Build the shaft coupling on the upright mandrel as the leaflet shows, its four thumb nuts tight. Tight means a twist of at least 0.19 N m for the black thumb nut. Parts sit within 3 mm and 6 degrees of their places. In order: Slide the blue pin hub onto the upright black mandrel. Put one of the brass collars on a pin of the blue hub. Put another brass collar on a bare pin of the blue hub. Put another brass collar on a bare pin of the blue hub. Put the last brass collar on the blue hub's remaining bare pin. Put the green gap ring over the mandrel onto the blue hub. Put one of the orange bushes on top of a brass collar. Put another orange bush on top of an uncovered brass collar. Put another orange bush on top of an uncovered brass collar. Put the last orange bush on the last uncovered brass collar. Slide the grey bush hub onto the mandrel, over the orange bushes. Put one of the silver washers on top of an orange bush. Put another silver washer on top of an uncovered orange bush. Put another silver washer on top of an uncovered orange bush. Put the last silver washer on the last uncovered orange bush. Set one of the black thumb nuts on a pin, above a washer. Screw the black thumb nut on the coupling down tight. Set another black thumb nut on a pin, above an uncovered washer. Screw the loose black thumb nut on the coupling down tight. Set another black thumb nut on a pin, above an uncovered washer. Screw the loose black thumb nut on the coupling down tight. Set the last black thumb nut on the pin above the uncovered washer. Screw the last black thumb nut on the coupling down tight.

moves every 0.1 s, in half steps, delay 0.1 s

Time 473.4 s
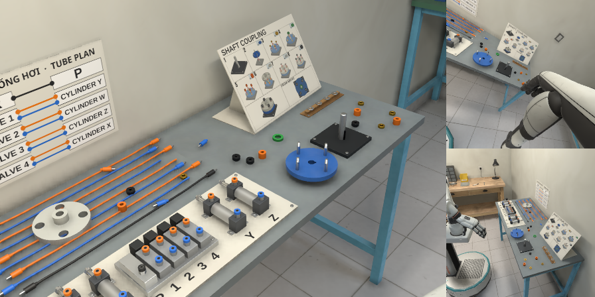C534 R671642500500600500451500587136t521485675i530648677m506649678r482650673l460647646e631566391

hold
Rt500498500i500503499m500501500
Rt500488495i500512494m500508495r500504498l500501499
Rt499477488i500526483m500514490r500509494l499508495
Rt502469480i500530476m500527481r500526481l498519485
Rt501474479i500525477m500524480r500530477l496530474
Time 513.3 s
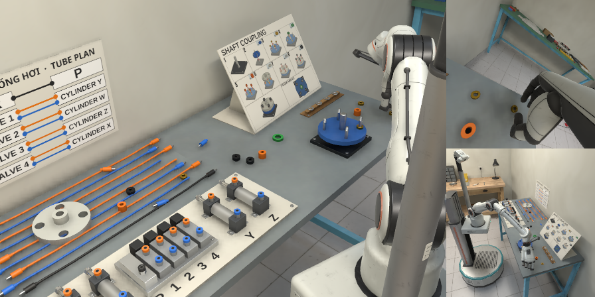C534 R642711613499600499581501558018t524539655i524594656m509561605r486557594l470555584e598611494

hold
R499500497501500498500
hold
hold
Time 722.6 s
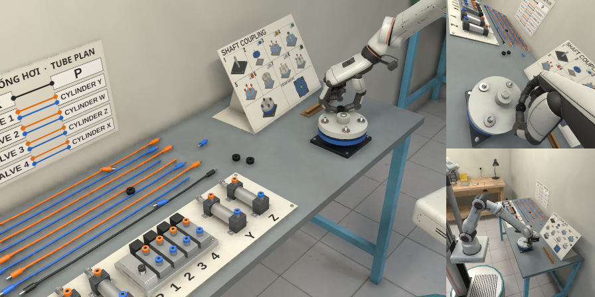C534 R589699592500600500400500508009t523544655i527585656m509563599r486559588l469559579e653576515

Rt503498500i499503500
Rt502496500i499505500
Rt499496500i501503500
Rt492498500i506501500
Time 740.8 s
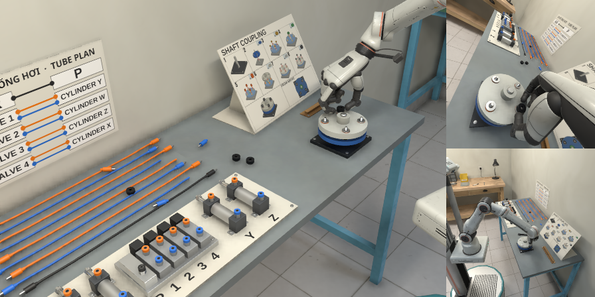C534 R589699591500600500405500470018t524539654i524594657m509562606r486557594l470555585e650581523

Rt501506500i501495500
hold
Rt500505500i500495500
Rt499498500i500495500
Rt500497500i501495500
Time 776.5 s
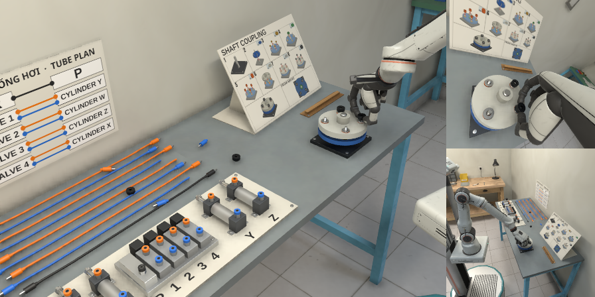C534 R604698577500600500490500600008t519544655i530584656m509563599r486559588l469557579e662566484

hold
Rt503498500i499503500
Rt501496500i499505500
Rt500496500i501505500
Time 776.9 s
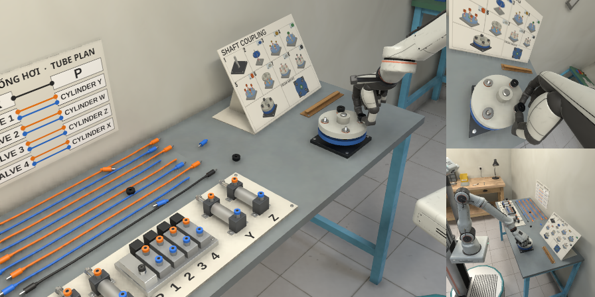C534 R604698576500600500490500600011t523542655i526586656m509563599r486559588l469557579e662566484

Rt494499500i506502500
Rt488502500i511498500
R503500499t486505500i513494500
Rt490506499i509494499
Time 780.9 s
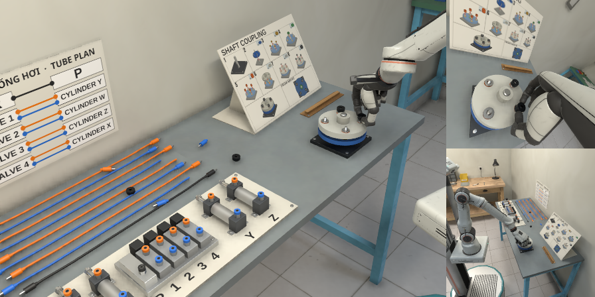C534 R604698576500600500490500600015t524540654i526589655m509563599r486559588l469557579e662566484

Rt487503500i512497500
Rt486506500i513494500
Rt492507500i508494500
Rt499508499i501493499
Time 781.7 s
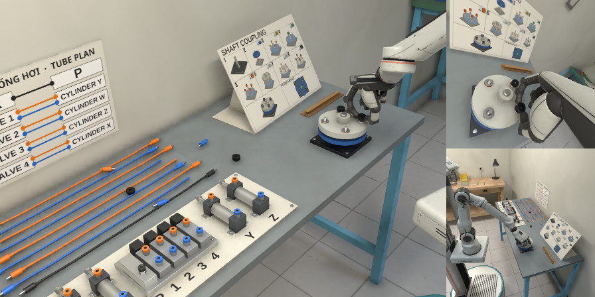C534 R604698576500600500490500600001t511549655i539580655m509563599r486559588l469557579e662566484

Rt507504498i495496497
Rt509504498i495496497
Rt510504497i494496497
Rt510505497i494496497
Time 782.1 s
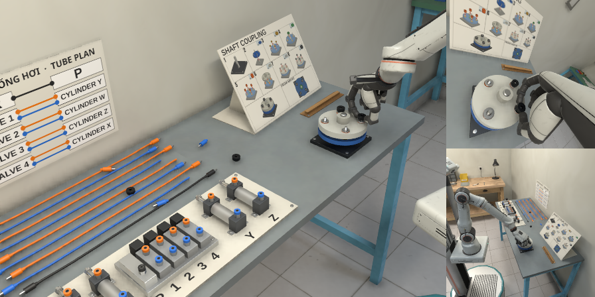C534 R604698576500600500490500600004t513547655i535582656m509563599r486559588l469557579e662566484

Rt510506497i494495497
Rt509507497i495494497
hold
Rt503498500i499502500
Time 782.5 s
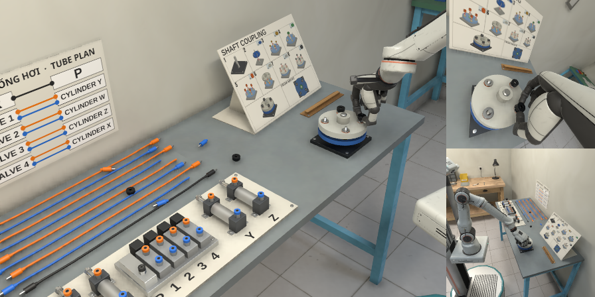C534 R604698576500600500490500600009t522544655i526585656m509563599r486559588l469557579e662566484

Rt501496500i500505500
Rt500496500i501505500
Rt495498499i505502499
Rt489501500i510498500
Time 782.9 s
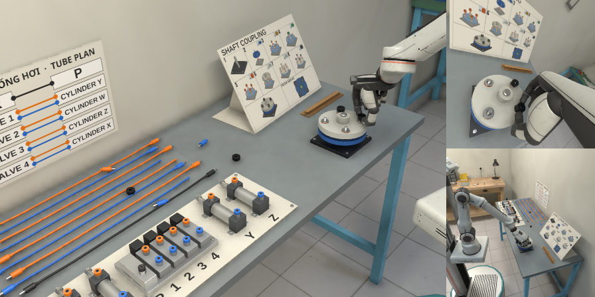C534 R604698576500600500490500600014t524541655i526589656m509563599r486559588l469557579e662566484

Rt486505500i513495500
Rt489506500i510494500
Rt496507499i504494499
Rt503508499i498492498
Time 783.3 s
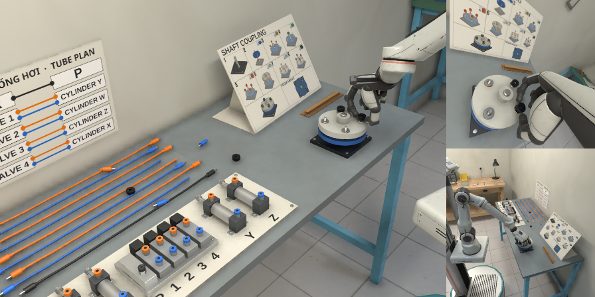C534 R604698576500600500490500600009t510544655i540585656m509563599r486559588l469557579e662566484

Rt506509498i495491497
Rt506506499
Rt506505499i496495498
Rt507504499i495496498
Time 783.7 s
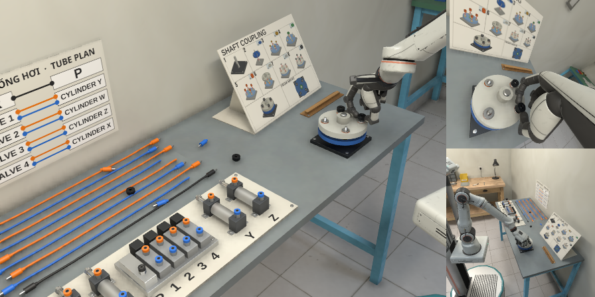C534 R604698576500600500490500600001t511549655i539580655m509563599r486559588l469557579e662566484

Rt508504498i494496497
Rt509504497i494496497
Rt510504497i494496497
Rt510505497i494495497
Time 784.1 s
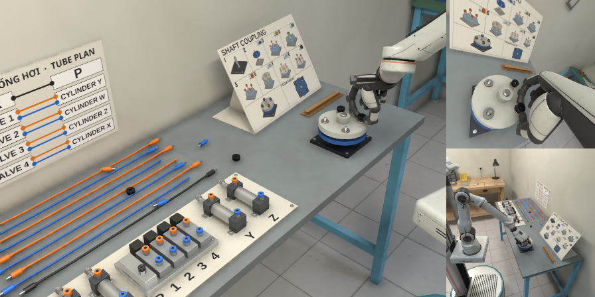C534 R604698576500600500490500600006t516546655i533583656m509563599r486559588l469557579e662566484

Rt509506497i495495497
Rt508507497i497494497
Rt503500500i497501500
Rt502497500i499504500
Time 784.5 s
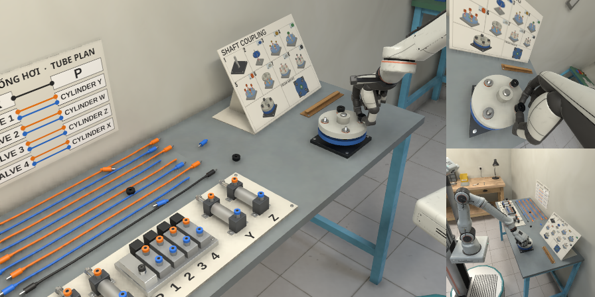C534 R604698576500600500490500600009t523544655i526585656m509563599r486559588l469557579e662566484

Rt501496500i500505500
R500500500t497497499i503503499
Rt491500500i508500500
Rt486503500i512496500
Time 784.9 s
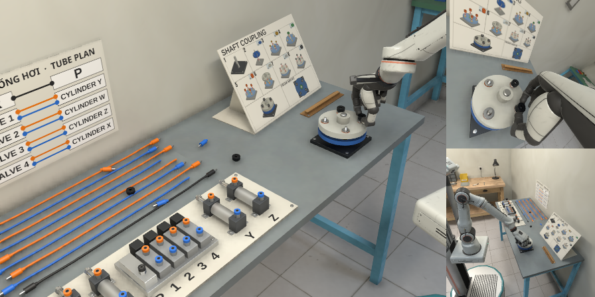C534 R604698576500600500490500600015t523540655i527590655m509563599r486559588l469557579e662566484

Rt487506500i513494500
Rt493507499i507494499
Rt500508499i500493499
Rt505509499i495492498
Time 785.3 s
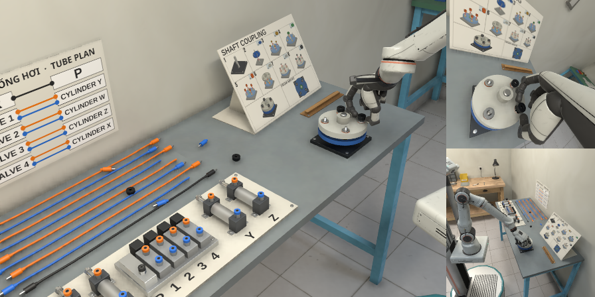C534 R604698576500600500490500600006t509546654i541583655m509563599r486559588l469557579e662566484

Rt506508499i495492498
Rt507506499i496494498
Rt507505498i496495497
Rt508504498i495496497
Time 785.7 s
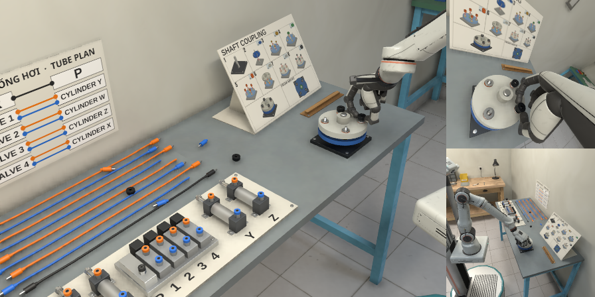C534 R604698576500600500490500600002t510549655i538580656m509563599r486559588l469557579e662566484

Rt509504497i494496496
Rt510504497i493496497
Rt511505497i494495497
Rt510506497i495495497
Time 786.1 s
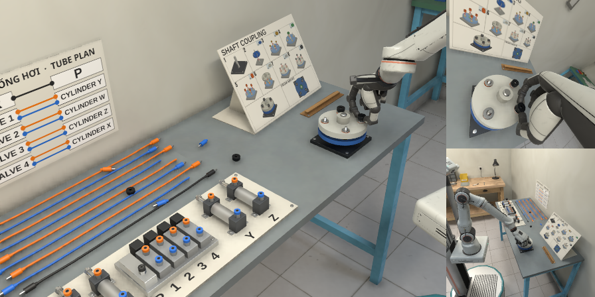C534 R604698576500600500490500600006t516546655i533584656m509563599r486559588l469557579e662566484

Rt508507497i496494497
Rt506507497
Rt502498500i498502500
Rt501495500i500505500
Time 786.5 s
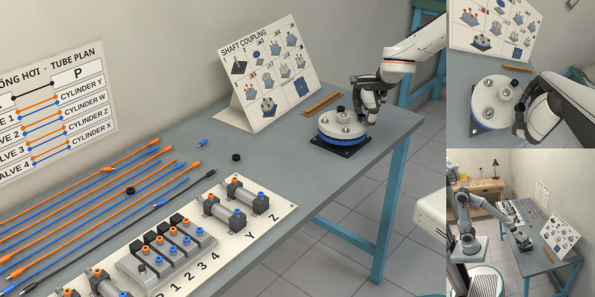C534 R604698576500600500490500600009t523544655i526585656m509563599r486559588l469557579e662566484

Rt499496500i502505500
Rt494498500i506502500
Rt488502500i511498500
Rt486506500i513495500
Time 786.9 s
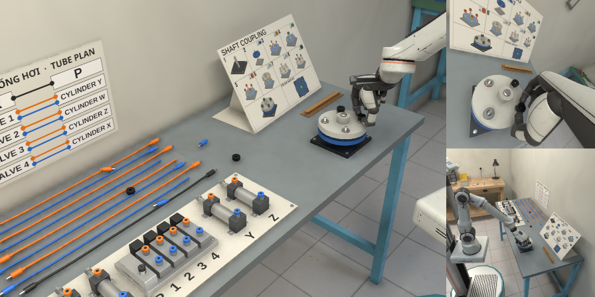C534 R604698576500600500490500600016t522540655i528590656m509563599r486559588l469557579e662566484

Rt490507499i509494499
Rt497507499i503493499
Rt503508499i497492498
Rt506509499i495491498
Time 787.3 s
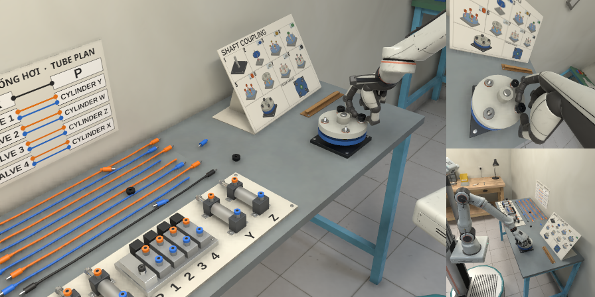C534 R604698576500600500490500600004t509547654i540582655m509563599r486559588l469557579e662566484

Rt506506499i495494498
Rt507505499
Rt507504498i495496497
Rt509504498i495496497
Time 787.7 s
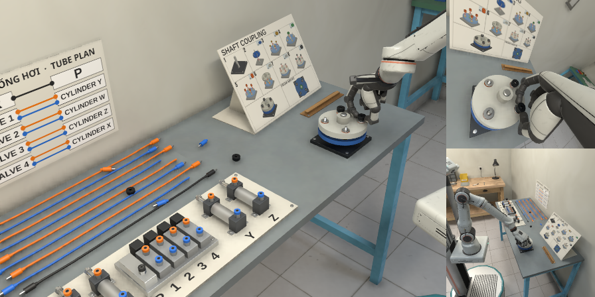C534 R604698576500600500490500600002t511549655i538580656m509563599r486559588l469557579e662566484

Rt510504497i494496497
Rt510505497i494496497
Rt510506497i494495497
Rt509507497i495495497
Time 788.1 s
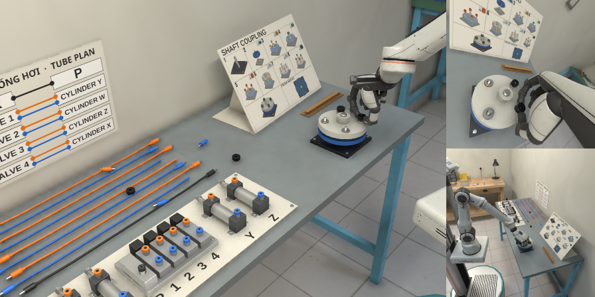C534 R604698576500600500490500600007t517545655i532584656m509563599r486559588l469557579e662566484

Rt508507497i497494497
Rt504499500i498501500
Rt501496500i499504500
Ri500505500
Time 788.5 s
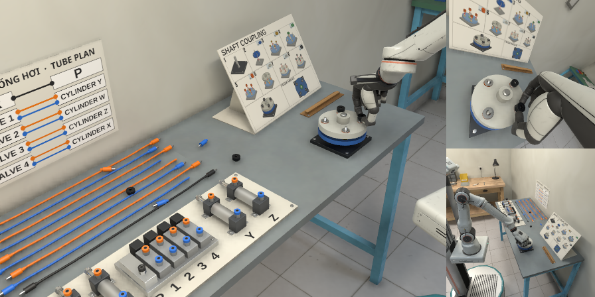C534 R604698576500600500490500600010t524543655i526585656m509563599r486559588l469557579e662566484

Rt496497499i504503499
Rt491501500i510499500
Rt486504500i513496500
Rt487506500i511494500
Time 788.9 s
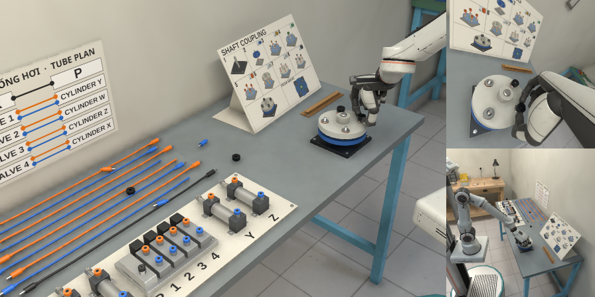C534 R604698576500600500490500600015t520540655i530590655m509563599r486559588l469557579e662566484

Rt494507499i505494499
Rt502508499i499492499
Rt506509498i495491497
Rt507507499i495493498
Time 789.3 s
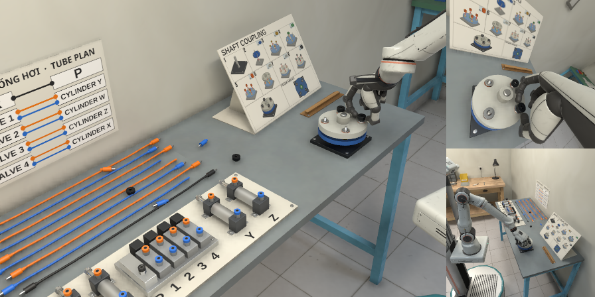C534 R604698576500600500490500600003t509548654i540582655m509563599r486559588l469557579e662566484

Rt506505499
Rt507504498i496496497
Rt508504498i495496497
Rt509504498i494496497
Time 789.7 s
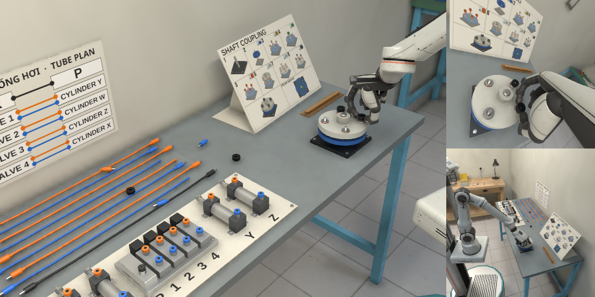C534 R604698576500600500490500600003t512548655i537581656m509563599r486559588l469557579e662566484

Rt510504497i494496497
Rt510505497i494496497
Rt510506497i495495497
Ri496494497
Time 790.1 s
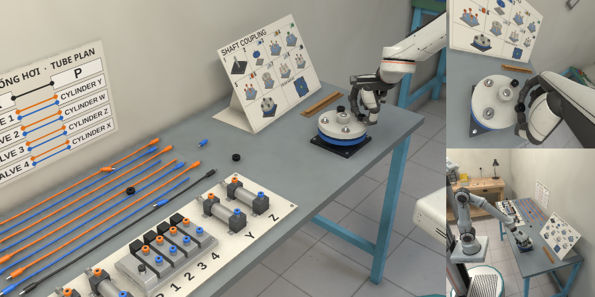C534 R604698576500600500490500600008t519544655i530584656m509563599r486559588l469557579e662566484

Rt504500500i497501500
Rt502497500i498503500
Rt502496500i500505500
R500500500t498497499i502504499
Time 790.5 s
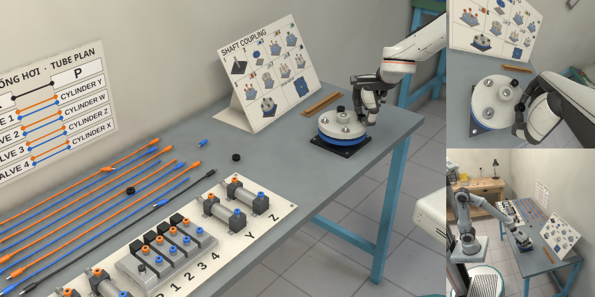C534 R604698576500600500490500600012t524542655i525587656m509563599r486559588l469557579e662566484

Rt492499500i507501500
Rt487503500i512497500
Rt486506500i513494500
Rt491507500i508494500
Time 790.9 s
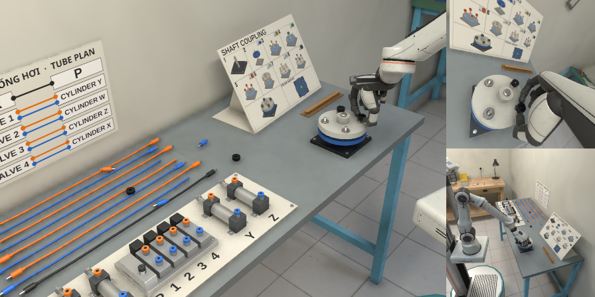C534 R604698576500600500490500600013t514541655i535588656m509563599r486559588l469557579e662566484

Rt499508499i501493499
Rt505509499i496492498
Rt507509498i495491497
Rt507505499i496494498
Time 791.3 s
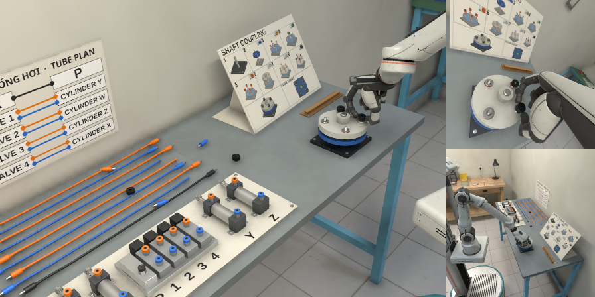C534 R604699576500600500490500600002t510549655i539581655m509563599r486559588l469557579e662566484

Ri496495497
Rt508504498i495496497
Rt509504497i494496497
Rt510504497i494496497
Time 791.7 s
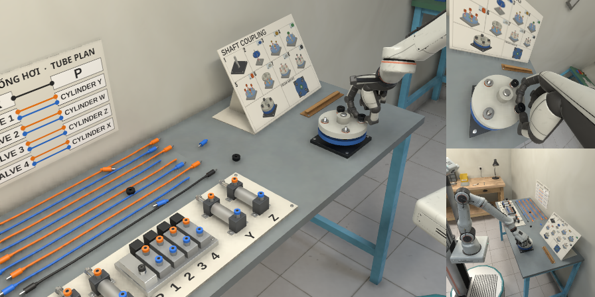C534 R604698577500600500490500600003t512548655i537581656m509563599r486559588l469557579e662566484

Rt510505497i494496497
Rt509506497i494495497
Rt508507497i495495497
Rt507507497
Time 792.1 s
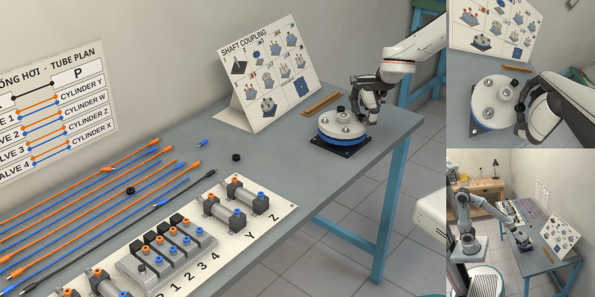C534 R604699576500600500490500600008t521544655i528585656m509563599r486559588l469557579e662566484

Rt503498500i498502500
Rt501496500i499505500
Rt500496500i501505500
Rt495498500i505503500
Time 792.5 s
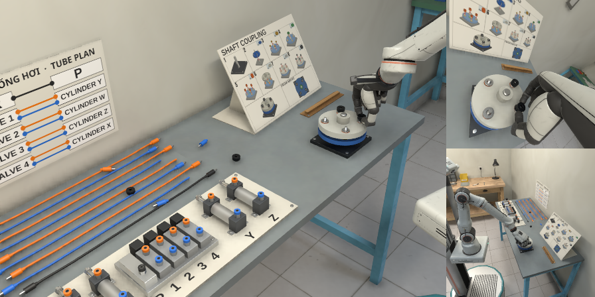C534 R604699576500600500490500600012t524542655i525587656m509563599r486559588l469557579e662566484

Rt489501500i510498500
Rt486505500i513495500
Rt489507499i511493499
Rt496507499i505494499
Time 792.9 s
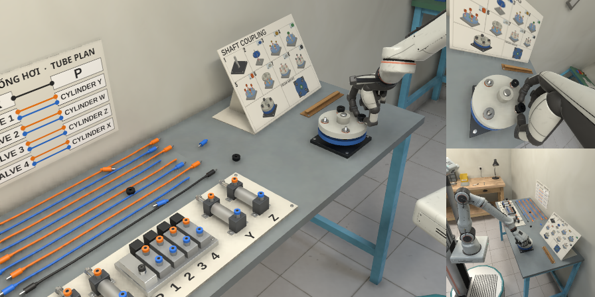C534 R604698576500600500490500600011t511543655i538586656m509563599r486559588l469557579e662566484

Rt502508498i498492498
Rt506509499i494492498
Rt507506499
hold
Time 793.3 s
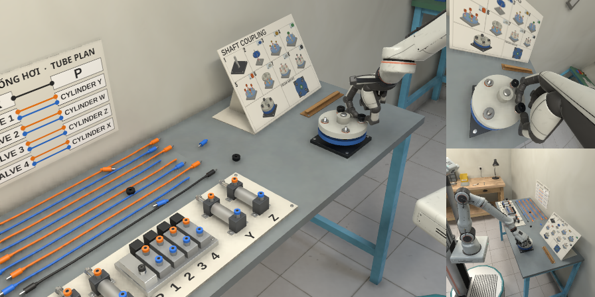C534 R604698576500600500490500600002t510549655i538580655m509563599r486559588l469557579e662566484

Rt507505498i496495497
Rt508504498i495496497
Rt510504498i494496497
Rt510505497i493496497
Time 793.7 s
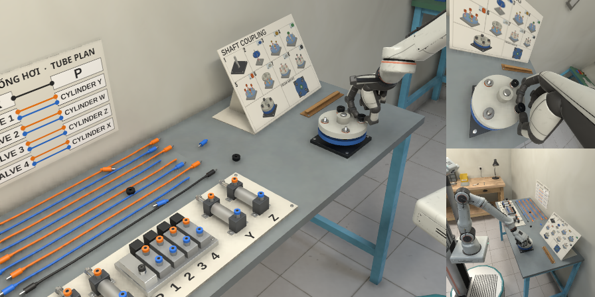C534 R604698576500600500490500600004t512548655i536582656m509563599r486559588l469557579e662566484

Rt510506497i494495497
Rt510506497i495495497
Ri497494497
Rt504499499i497501499
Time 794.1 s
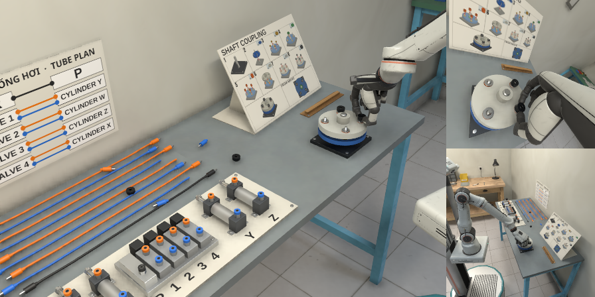C534 R604698577500600500490500600009t522544655i527585656m509563599r486559588l469557579e662566484

Rt502497499i499504499
Rt501496500i500505500
Rt497497500i503503500
Rt491500500i508500500
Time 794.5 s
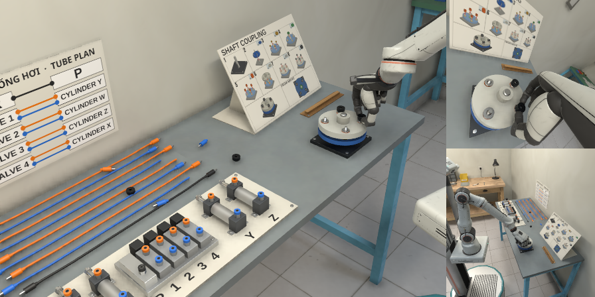C534 R604699576500600500490500600014t524541655i526588655m509563599r486559588l469557579e662566484

Rt486504500i512496500
Rt487506500i513494500
Rt493507500i507494500
Rt500508499i500493499
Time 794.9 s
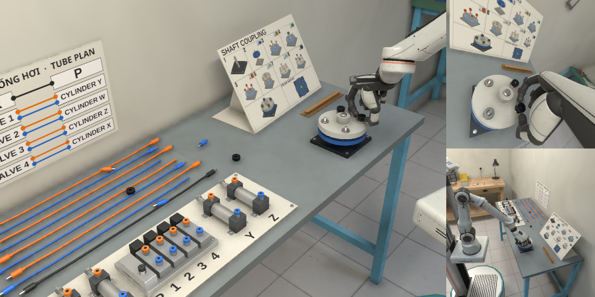C534 R604698576500600500490500600010t511543655i538586656m509563599r486559588l469557579e662566484

Rt505509498i495492497
Rt506508498i495492497
Rt506505499i496495498
Rt507504498i496495498
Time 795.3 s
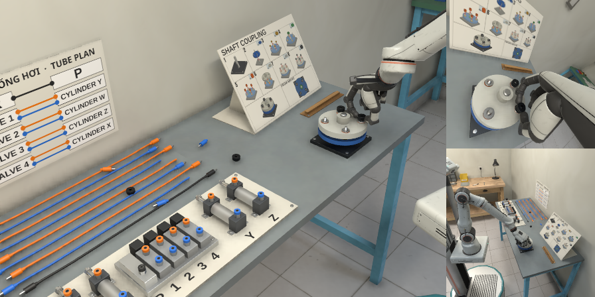C534 R604699576500600500490500600001t511550655i538580655m509563599r486559588l469557579e662566484

Rt508504498i495496498
Rt509504497i494496497
Rt510504497i494496497
Rt510505497i494496497
